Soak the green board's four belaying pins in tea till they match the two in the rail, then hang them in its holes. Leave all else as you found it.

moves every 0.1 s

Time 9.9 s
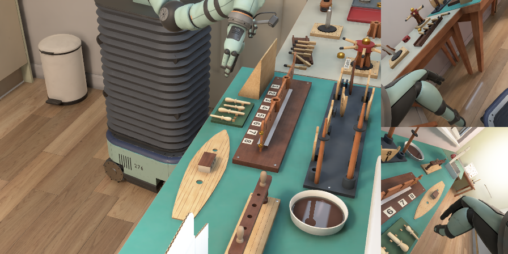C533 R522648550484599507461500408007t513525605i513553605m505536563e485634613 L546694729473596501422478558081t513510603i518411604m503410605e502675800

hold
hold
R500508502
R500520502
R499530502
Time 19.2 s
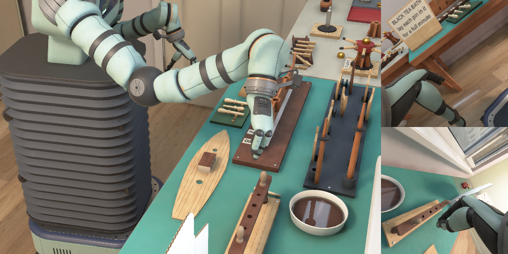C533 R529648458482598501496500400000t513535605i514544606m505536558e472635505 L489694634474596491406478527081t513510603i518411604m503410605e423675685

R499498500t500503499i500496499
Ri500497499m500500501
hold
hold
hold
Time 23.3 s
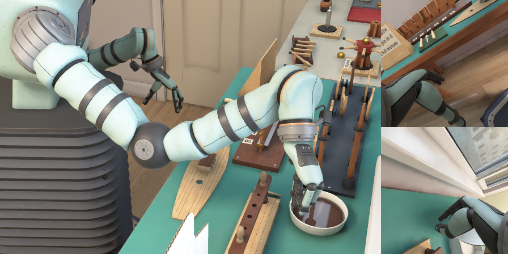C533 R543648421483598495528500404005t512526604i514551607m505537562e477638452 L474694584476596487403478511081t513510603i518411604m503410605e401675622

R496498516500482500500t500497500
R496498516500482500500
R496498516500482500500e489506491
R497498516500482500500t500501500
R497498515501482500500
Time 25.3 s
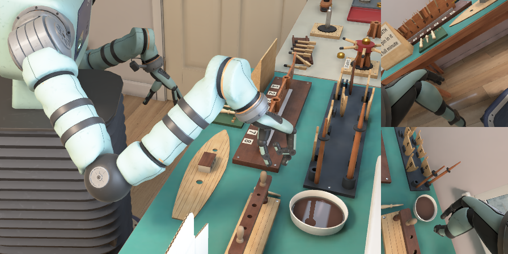C533 R538648454502598481599500511009t513525605i513556605m505537562e457647440 L474694584476596487403478511081t513510603i518411604m503410605e401675622

R496498515500483500500
R496498515500483500500
R497498515500482500500e502503504
R497499515500482500500
R496499516500482500500
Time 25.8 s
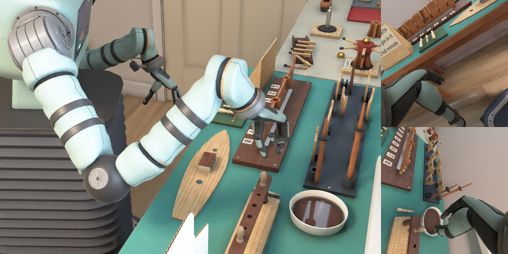C533 R537648462508598483590500544009t513525605i513556605m505537562e457648440 L474694584476596487403478511081t513510603i518411604m503410605e401675622

R496501515500482500500
R496505515501482500500
R497512515501482500500e500509509
R497520515500482500500e498513513
R496527515500483500500e496516514
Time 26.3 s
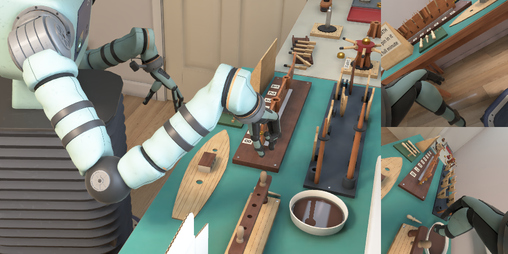C533 R536654470514598487569500572009t513525605i513556605m505537562e457651444 L474694584476596487403478511081t513510603i518411604m503410605e401675622

R496533515500483500500e494517515
R497533513500484500500e495515514
R497527511500487500500e496511512
R498519508500490500500e498508509
R498511505499494500500
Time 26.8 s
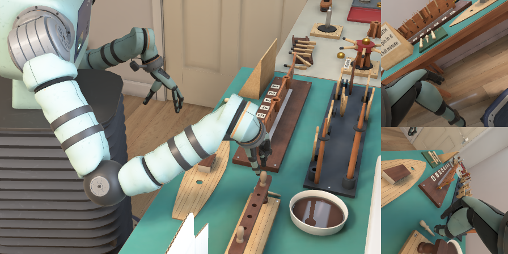C533 R535671477517598491547500588009t513525605i513556605m505537562e454659450 L474694584476596487403478511081t513510603i518411604m503410605e401675622

R498506503499497500500
R499502501
R499500501
hold
hold
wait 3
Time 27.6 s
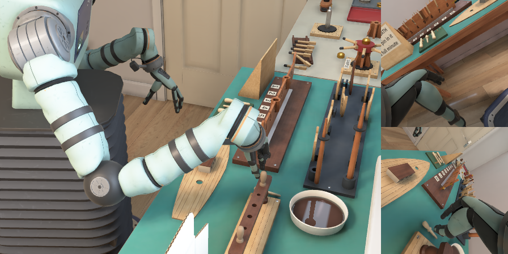C533 R534673478517598491545500589009t513525605i513556605m505537562e454659451 L474694584476596487403478511081t513510603i518411604m503410605e401675622

R499509500
R500520500
R500521501
R499518501
R499513500
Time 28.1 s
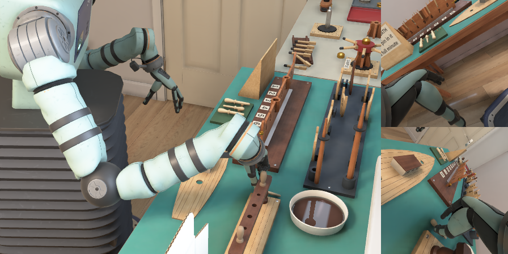C533 R535682478517598491545500589009t513525605i513556605m505537562e451663454 L474694584476596487403478511081t513510603i518411604m503410605e401675622

R499508500
R499504501
R499501501e500503505
R499500500
hold
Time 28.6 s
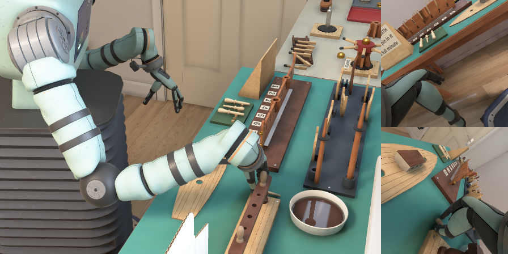C533 R535685478517598491545500589008t513525605i513556605m505537562e450664456 L474694584476596487403478511081t513510603i518411604m503410605e401675622

hold
Rt500505500i500497501
Ri500496500
Rt500506500i500495500
Rt500505500i501492500
Rt500505500i501494500
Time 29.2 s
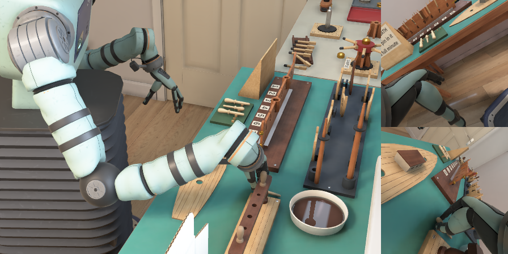C533 R535685478517598491545500589001t513531605i513553606m505537562e450664456 L474694584476596487403478511081t513510603i518411604m503410605e401675622

Rt500502499i501496499
Rt500504498i501494497m500500499
Rm500500497
Ri500495498
Ri500496499m500500497
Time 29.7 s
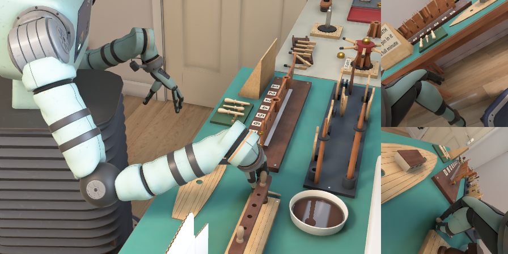C533 R535685478517598491545500589000t513531605i513551605m505537560e450664456 L474694584476596487403478511081t513510603i518411604m503410605e401675622

hold
hold
R500487500
R502476498
R511469491500504500500
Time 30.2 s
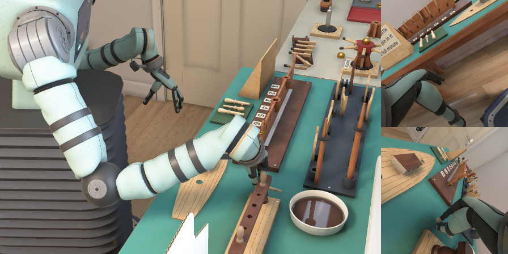C533 R535681477517598491545500589000t513531605i513551606m505537559e452662454 L474694584476596487403478511081t513510603i518411604m503410605e401675622

R521468483500509500500
R529474477500513500500e525482498
R534483470499514500500e526482502
R530493472499512500500
R523498479500510500500
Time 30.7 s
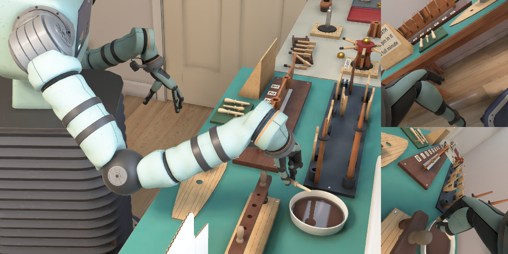C533 R550670464514598487563501578000t513531604i513551606m505537559e464652452 L475694584476596487403478511081t513510603i518411604m503410605e401675622

R514500488500507500500
R508499494499504499500
R504499497499502499500
R502499498
hold
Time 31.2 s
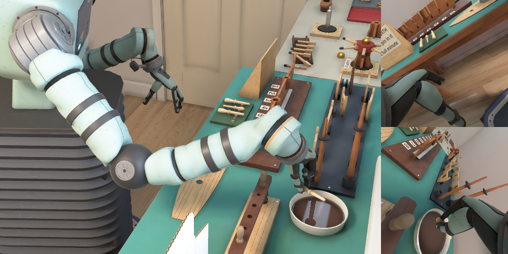C533 R555670460513598486569502573000t513531604i513551606m505537559e467650453 L474694584476596487403478511081t513510603i518411604m503410605e401675622

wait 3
R499498501
hold
hold
R498510501499500500500
R497521501499500499500
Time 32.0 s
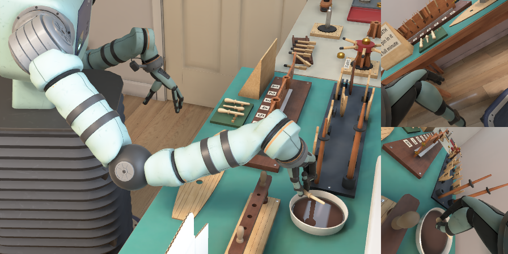C533 R555674460513598485569502573000t513531604i513551606m505537559e467651453 L474694584476596487403478511081t513510603i518411604m503410605e401675622

R498523501499500499500
R498521500
R498515500
R499509501
R499505501
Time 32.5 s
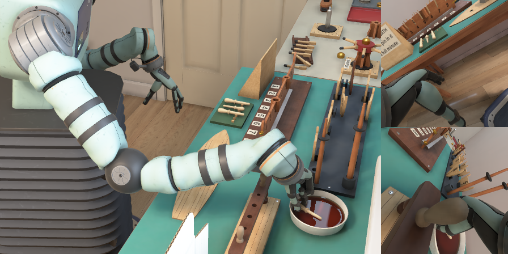C533 R555684460513598485569502573000t513531604i513551606m505537559e464654455 L474694584476596487403478511081t513510603i518411604m503410605e401675622

R499502501
hold
hold
R499498500t500502500i501496499m500500501
Rt499498500i500499499m500500502
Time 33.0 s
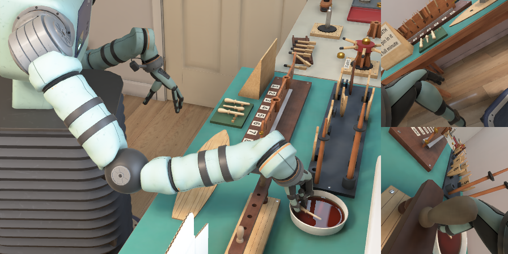C533 R555684460513598484569502573001t513531605i513551606m505537559e464655455 L474694584476596487403478511081t513510603i518411604m503410605e401675622

Rt500496500i500501500
Rt500496500m500500502
Rt500497500m500500502
hold
hold
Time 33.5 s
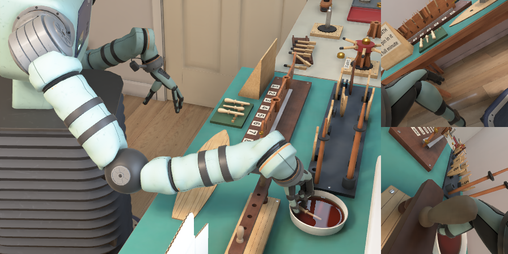C533 R555684460513598484569502573005t512526605i513552606m505537562e464655455 L474694584476596487403478511081t513510603i518411604m503410605e401675622

hold
R499488501
R498477501t500499500i500502500
R494467502t500498500e503495496
R490459504500499500500
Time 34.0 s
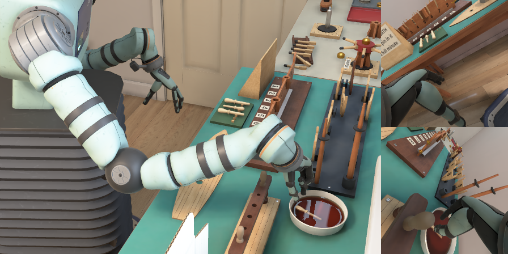C533 R553673461514598484569502573007t512525605i513553606m505537562e465653453 L474694584476596487403478511081t513510603i518411604m503410605e401675622

R486454507500498500500
R482452512501497500500
R480454520501497500500
R480460529500496500500
R483472540501495501500e508494503
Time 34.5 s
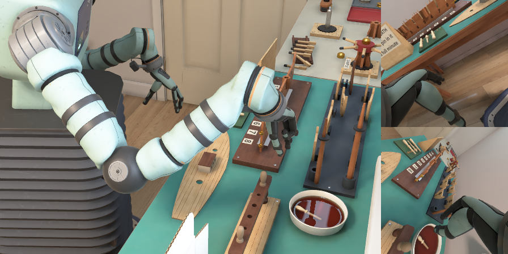C533 R544650471515598485564502577008t512524605i513554606m505537562e465647447 L474694584476596487403478511081t513510603i518411604m503410605e401675622

R486485549501495501500e510500511
R488493553501495501500e510503515
R489497553502494501500e510504517
R488498553501494500500e510504519
R487499552501495500500e510504521
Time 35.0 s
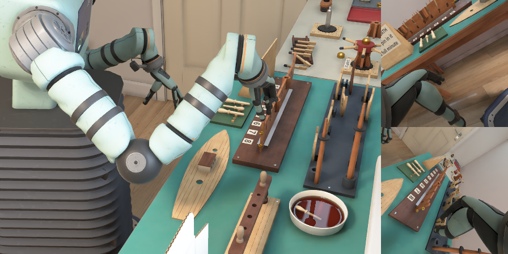C533 R538648500516598488556501583008t512524605i513554606m505537562e470649455 L474694584476596487403478511081t513510603i518411604m503410605e401675622

R487498551501495500500e511504523
R486498552501494500500e511503524
R485499552502494501500e510503525
R484498550502494501500e509502527
R482498550501494500500e509502528
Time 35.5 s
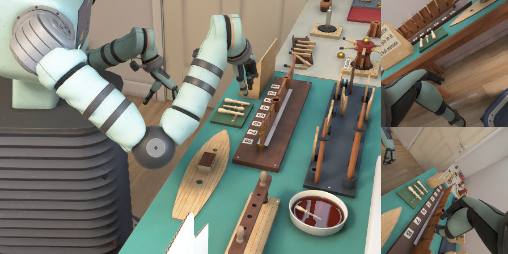C533 R530648529516598491547500588008t512524605i513554606m505537562e476650468 L474694584476596487403478511081t513510603i518411604m503410605e401675622

R482500550501495500500e507502529
R482507548501495500500e502506530
R483515545501494500500e496511530
R485526539501495500500
R487534532501497500500e488514514
